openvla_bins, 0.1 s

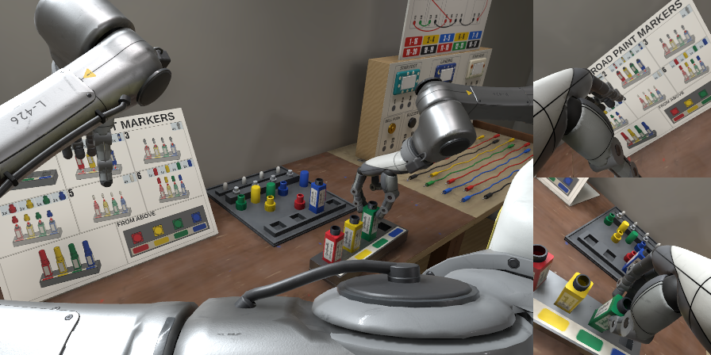R 223 67 847, -3 89 46, -68 -35 64, 23, tips 15 31 134, 26 71 135, 7 71 135, -12 47 60. L -258 -23 610, -3 90 44, 61 36 -70, 104, tips 9 10 133, 25 -112 135, 7 -113 135, -11 -113 131. Base. Camera 530, 3 -90 -44

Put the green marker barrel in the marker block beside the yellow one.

128 131 129 128 128 128 19 128 128 128 128 128 128 128 128 128 128 128 128 128 128 128 128 128 128 255 128 128 128 128 128 128 128 128 128 128 128 128 128 128 128
